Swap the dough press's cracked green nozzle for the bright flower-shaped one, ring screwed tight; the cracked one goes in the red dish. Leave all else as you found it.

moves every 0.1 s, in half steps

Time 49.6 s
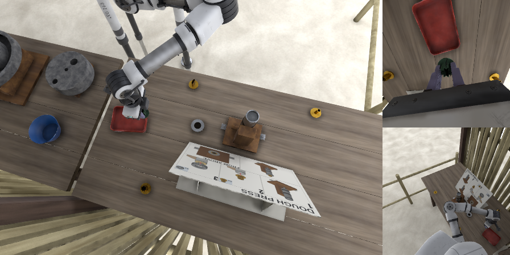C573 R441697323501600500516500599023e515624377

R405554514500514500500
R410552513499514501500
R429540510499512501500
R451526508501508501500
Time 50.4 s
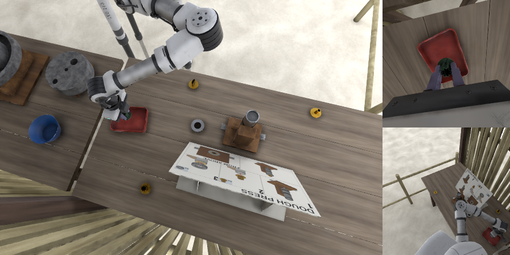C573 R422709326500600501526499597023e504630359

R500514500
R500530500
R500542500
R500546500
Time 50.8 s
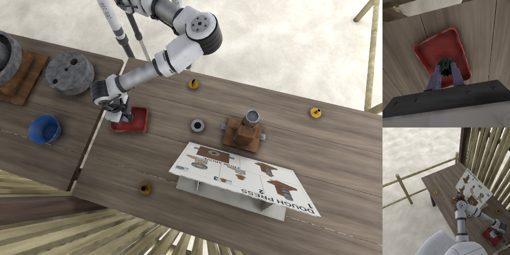C573 R422716326500600501526499597023e503632358

R500538500
R500524500497500500519
R500510500
R500504500500500500500
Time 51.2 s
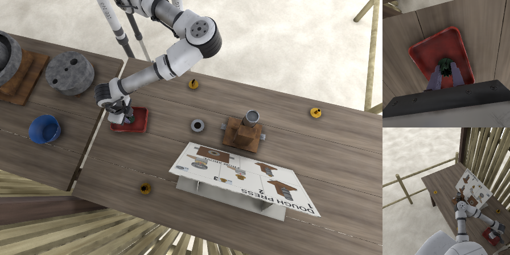C573 R422720326500600500526500597024e503635357

hold
hold
hold
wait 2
R500478500
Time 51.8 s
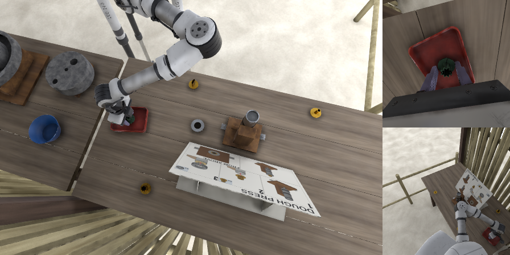C573 R422720325500600500526500597042e503635357

R501458499500500500524
R503450491
R505456477
R513468446e499498499
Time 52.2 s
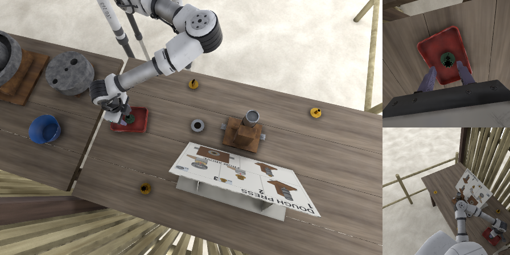C573 R423711323500600500526500597058e503630359

R523482419
R525490402
R526492395
R528492393
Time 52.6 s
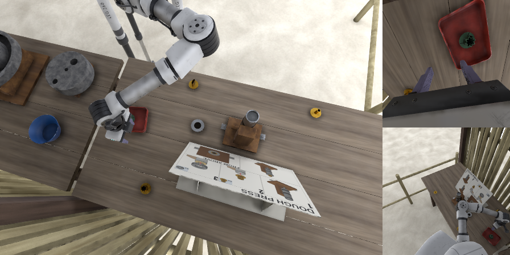C573 R428707303500600500526500597066e501632355

R528496393
R528498391
R528500391
R528504391
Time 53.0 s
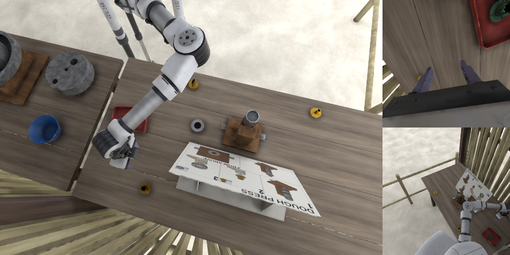C573 R435707280500600501526499597066e493636348

R528506391
R528510393
R526510398
R521510418
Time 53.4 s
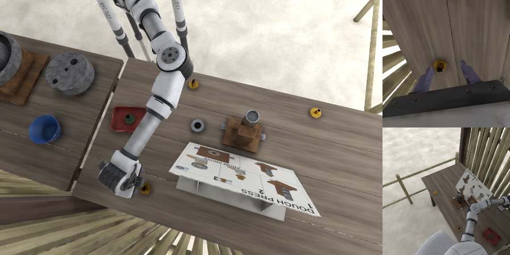C573 R441708258500600501526499597066e480641339

R513508443
R507504470
hold
hold
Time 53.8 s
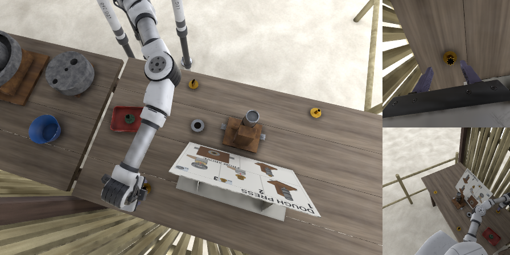C573 R443709250500600500526500597066e473644335

hold
R503510506500500500474
R503524511
R503540514
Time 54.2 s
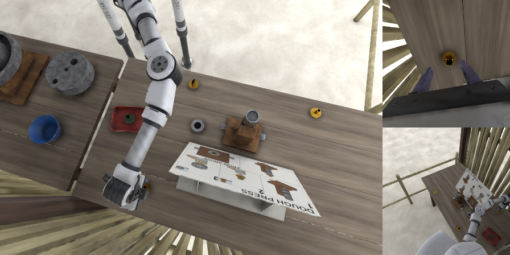C573 R443711251500600500526500597066e474644336

R500548514
R500544508
R500532503
R500516500
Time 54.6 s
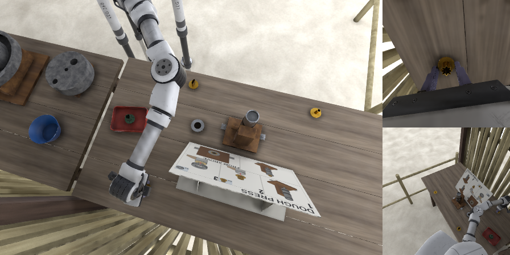C573 R444720253500600500526500597040e476648337

hold
hold
R500500500500500500460
hold
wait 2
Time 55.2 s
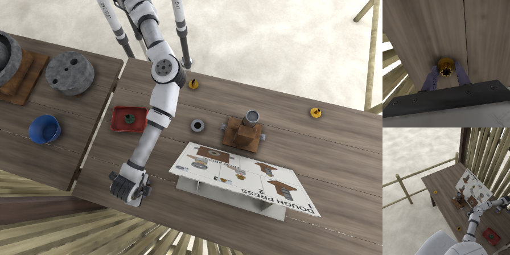C573 R444721253500600500526500597032e476649337

hold
hold
hold
hold
R500480500500496500500
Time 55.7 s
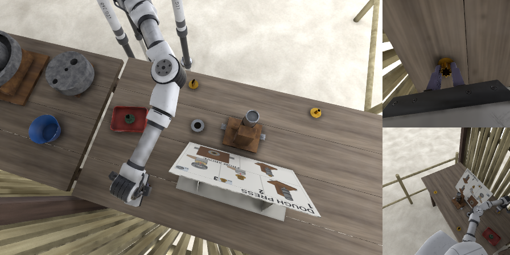C573 R444721253500600500526500597023e476649337

R500456500500490500500
R500426500500484500500
R500404500500480500500
R500394500500478500500
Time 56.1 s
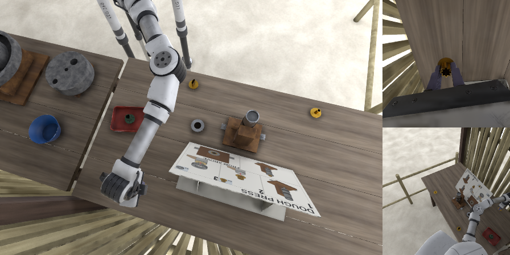C573 R444703253500600500513500599023e477641337

R500392500500478500500
R500392500501478499500
R501392501501476499500
R510392504500476500500
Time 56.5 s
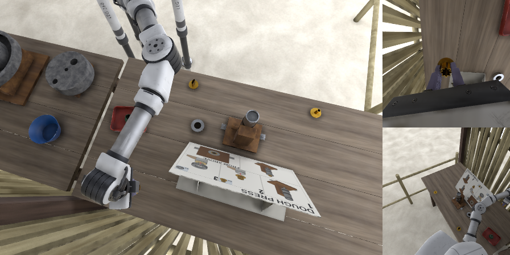C573 R444680253500600500495500600023e474629338

R521396510500478500500
R537402519500478500500
R549408527500476500500
R561420534500476500500
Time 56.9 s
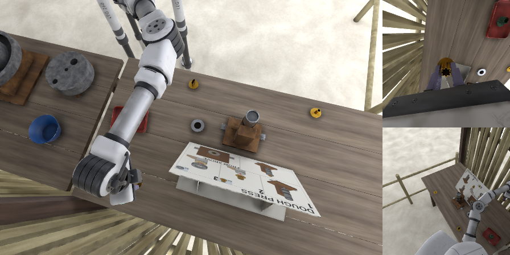C573 R452659258500600499478501598023e477619343

R570430540501478501500
R580444544503478500500
R584454545501476499500
R589468549500476500500
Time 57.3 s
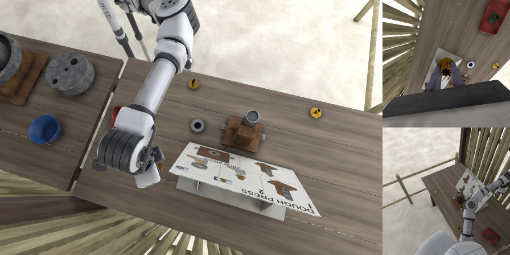C573 R470647268501600499461501592023e487611353

R591480552501478501500e560490555
R594496552501478501500e560498555
R593510551500476500500e558500558
R593518551500476500500e556504560
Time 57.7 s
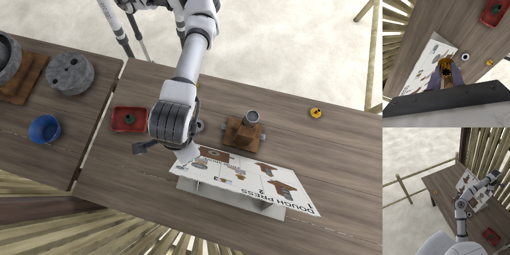C573 R490648280500600499446501584023e500610366

R591524552500478500500
R591528552501478499500
R591530549501476499500
R591528549500476500500
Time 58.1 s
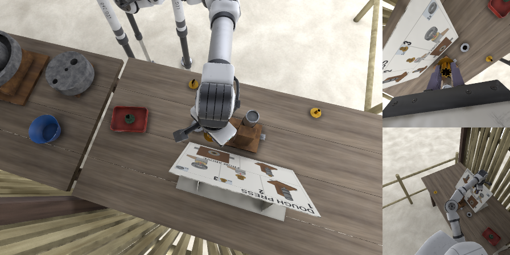C573 R509654291500600500432501573023e510611379

R590528551500476500500
R590528551500478500500
R591528549500478500500
R591528549500478500500
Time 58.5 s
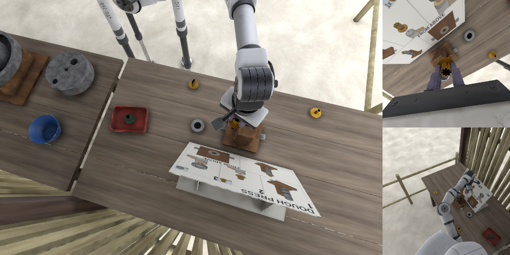C573 R529660302500600499421500561023e517614390

R586526547500478500500
R567522537500482500500
R544514526501488499500
R523506514501494499500
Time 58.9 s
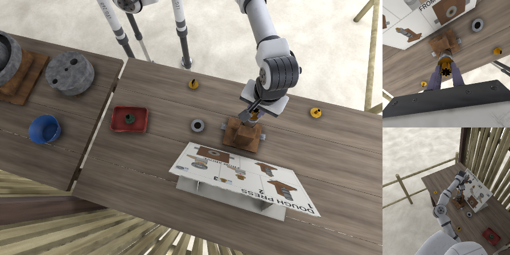C573 R542664310500600500414500551023e520616397

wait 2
R500500500
R500502500
R501512501
R501524501
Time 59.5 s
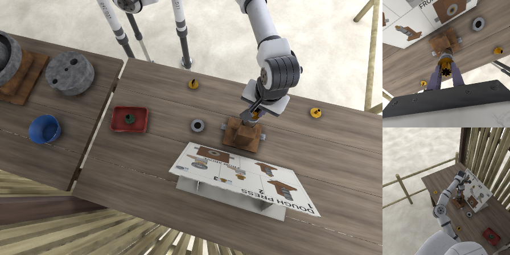C573 R542665310501600500414500551023e520617397

R501530501
R500530500
R499524501
R500516500
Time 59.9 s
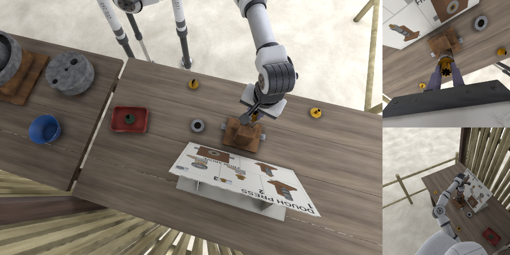C573 R543671310501600500414500551023e521619398

R500508500
hold
hold
R500500500
R500500500499500501517
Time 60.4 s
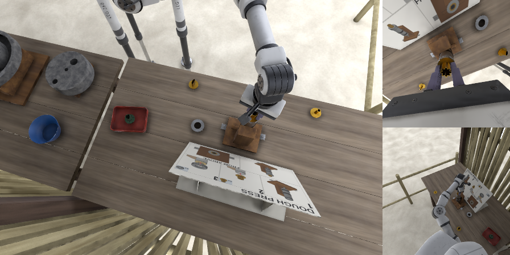C573 R543672310501600500414500551023e522620398

hold
hold
hold
hold
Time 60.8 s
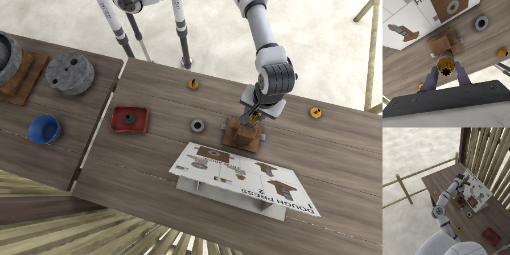C573 R543672310500600499414500551040e522620399

hold
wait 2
R500482500500510500500
R499464501500522500540
R492450500500528500540
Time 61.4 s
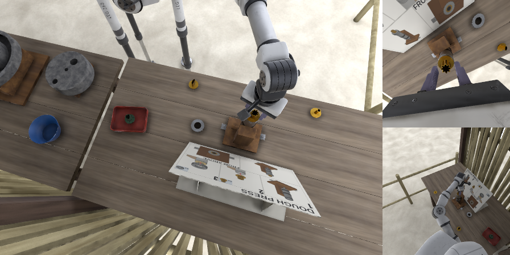C573 R542667310500600499420500560040e521619399

R484450502500532500540
R468460505500536500540
R449478509500536500540
R441496510500536500533
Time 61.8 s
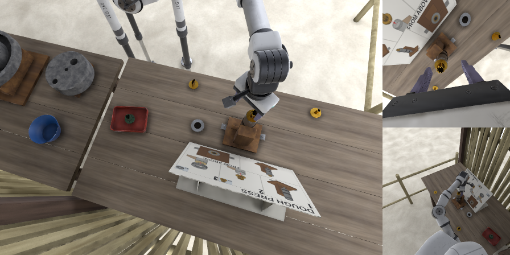C573 R534660312500600499438501578079e520615400

R441510510500536500500
R446526509500536500500
R453540508500536500500
R461550506501536501500
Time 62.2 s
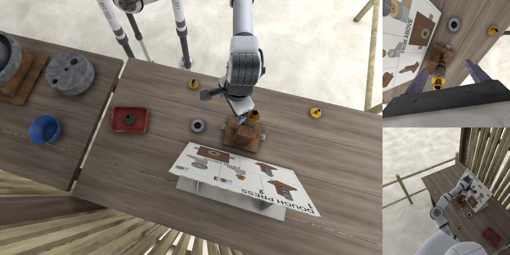C573 R523667313501600499462501592090e521616404

R465554505501536501500e513534504
R468554505500536500500
R468554505500536500500
R466554506500536500500
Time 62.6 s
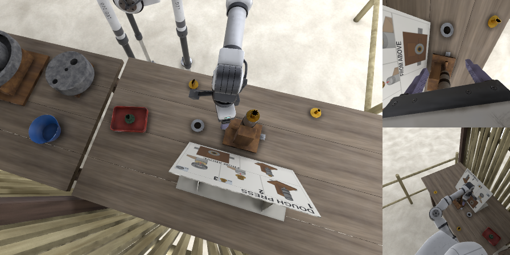C573 R515679314500600500488500599090e524623404

R468554505499536501500
R468554505499538501500
R468554505500536500500
R468554505500536500500
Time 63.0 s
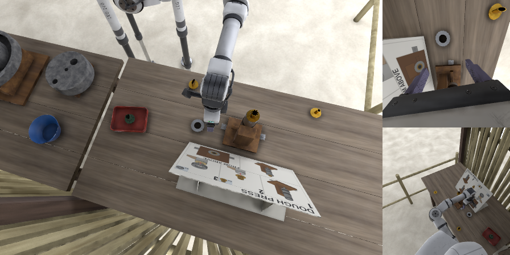C573 R508691315500600500516500599090e525629404

R468554505500536500500
R466554506500536500500
R466554506500536500500
R466554503499536501500
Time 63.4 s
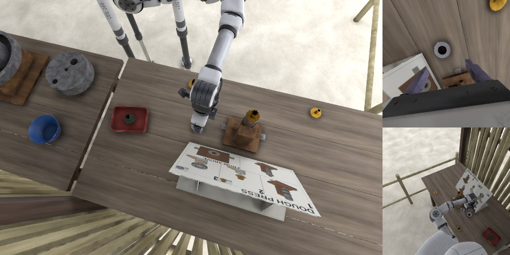C573 R501703316500600500542500591090e526635403

R469552503500536500500
R470546505500532500500
R476538505500526500500
R487522502500514500500
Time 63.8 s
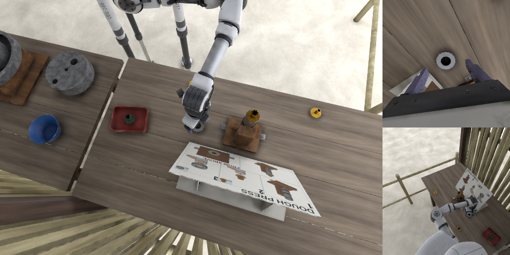C573 R495712317500600500561500579090e527640401

hold
hold
hold
hold
R500510500500500500477
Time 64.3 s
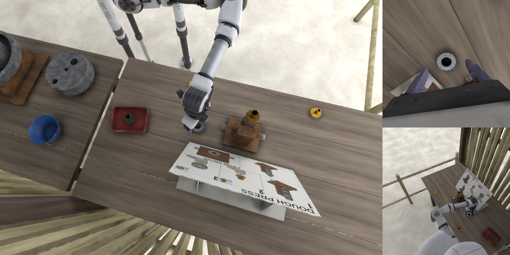C573 R495712317500600500561500579090e527641401

R500524500
R501540499
R501548499
R500542500
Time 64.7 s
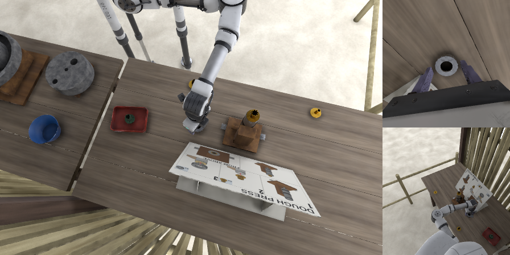C573 R496721316500600500561500579067e527644400

R500530500e501522501
R500514500
hold
hold
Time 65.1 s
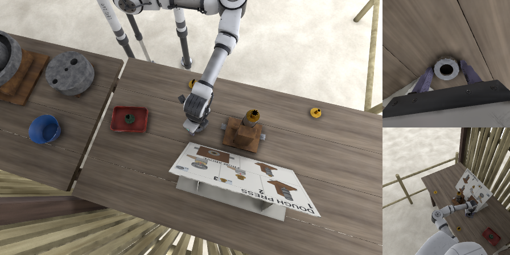C573 R496724316500600500561500579067e527647400

R500500500500500500460
R500502500500500500460
R500502500500500500460
hold
R500498500500500500460
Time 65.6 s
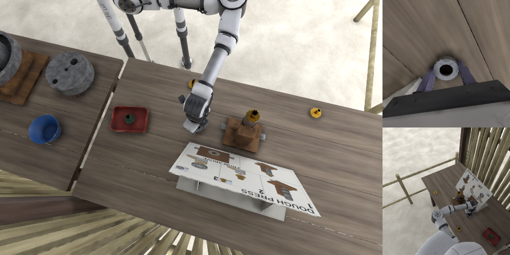C573 R496724316500600500561500579053e527647400

R500500500500500500490
R500500500500500500490
R500500500500500500490
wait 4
R500480500500498500500
R500458500500494500500
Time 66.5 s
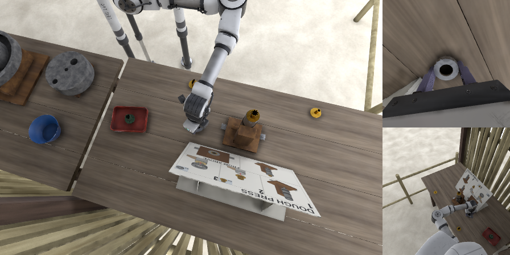C573 R496722316500600500561500579053e527646400

R501430501500482500500
R504412501500470500500
R510402498500466500500
R517402497501464501500
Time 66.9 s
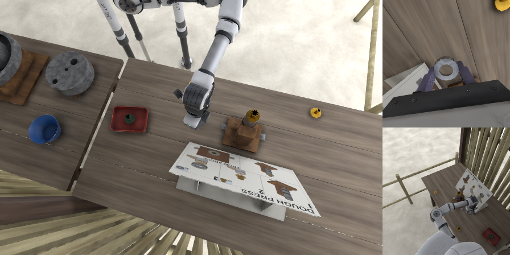C573 R497705316501600499545500589053e526637402

R530404495501464501500
R539406494500464500500
R548412493500464500500
R555418492500464500500e493464504
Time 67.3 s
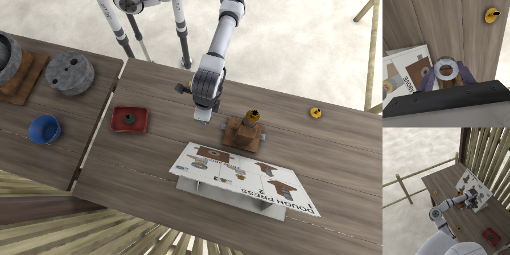C573 R505684315500600500519500598053e525626404

R563424489500464500500e493470499
R570428487501464499500e490468496
R573434487501464499500e488472489
R573436487500464500500
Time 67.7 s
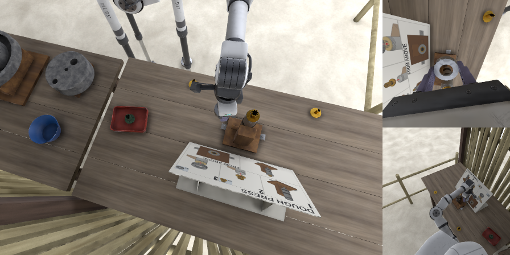C573 R519668313500600500492500600053e523620403

R575448489500466500500
R575462489500468500500
R566482489501466499500
R555500489500466497500
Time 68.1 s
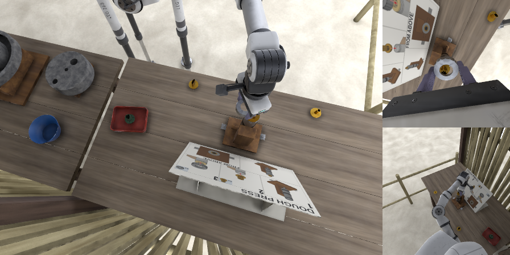C573 R535660311499600500466500594053e521617399

R544510492500468497500
R535514495500472500500
R520510497500484500500
R507504498
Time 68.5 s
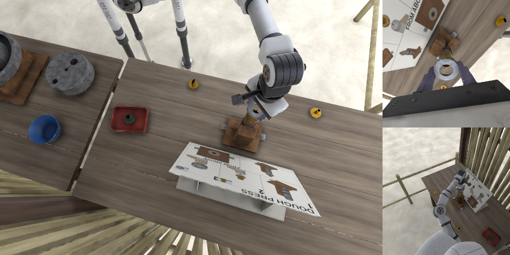C573 R542662310499600500449500586053e520618397

hold
hold
R500516500
R500534500
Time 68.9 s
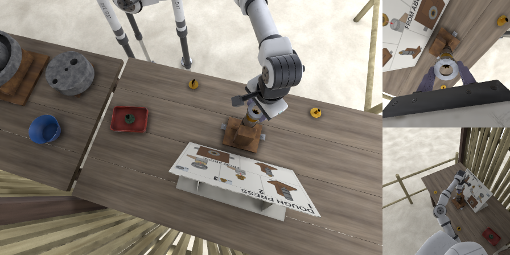C573 R543664310500600500449500586053e521619397

R499546501
R499548501
R500540500
R501528501
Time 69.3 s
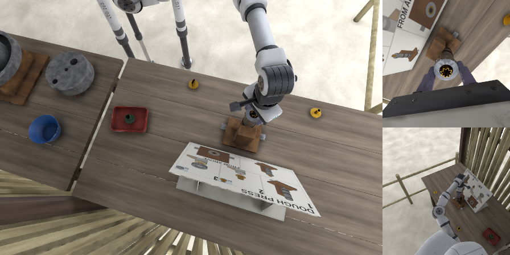C573 R542673310500600500449500586053e522623398

R500512500
R500502500
hold
hold
R501502499500544500500
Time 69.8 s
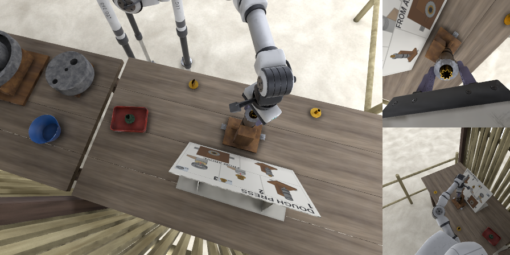C573 R542674310500600500449500586053e523623398

R501502499497588500500
R501502499497606500500
R501502499497608500500
R501502499497608500500
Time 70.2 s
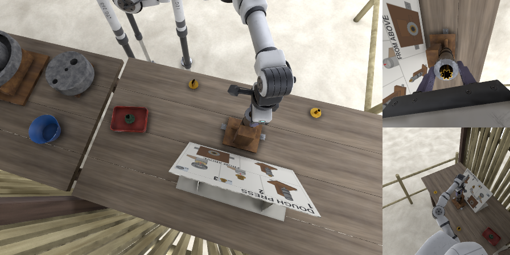C573 R542674310500600500519500598053e523626398

R501502499497606500500
R501502499499606501500
R501502499499608501500
R501502499497608503500
